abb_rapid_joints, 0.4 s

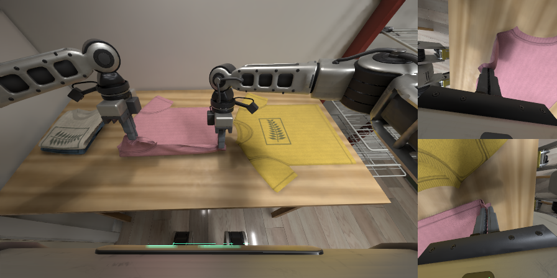R joints 82 16 -100 82 -77 86 -27, 392 -40 868, -35 -1 -94, -93 -2 35, 4. L joints 78 51 -83 103 95 -100 -36, 383 229 927, -29 0 -96, 96 2 -29, 2. Torso joints 420. Base. Head 0 54. Camera 113 0 1283, 58 0 -81, 0 -100 0
T_ROB_R: MoveAbsJ [82.4,16.5,-100.3,82.2,-76.9,86.0,-27.0], vmax, fine, tool0;
T_ROB_R: g_MoveTo 4.2;
T_ROB_L: MoveAbsJ [77.6,51.4,-82.6,103.2,95.1,-99.5,-36.5], vmax, fine, tool0;
T_ROB_L: g_MoveTo 2.3;
Set_torso [419.7];
Set_base [0.0,0.0,0.0];
Set_head [0.1,54.4];

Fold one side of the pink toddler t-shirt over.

T_ROB_R: MoveAbsJ [81.8,15.3,-99.9,78.4,-75.3,87.7,-29.5], vmax, fine, tool0;
T_ROB_R: g_MoveTo 4.0;
T_ROB_L: MoveAbsJ [77.6,48.8,-82.8,97.9,95.6,-100.7,-39.0], vmax, fine, tool0;
T_ROB_L: g_MoveTo 3.1;
Set_base [-0.1,0.0,0.0];
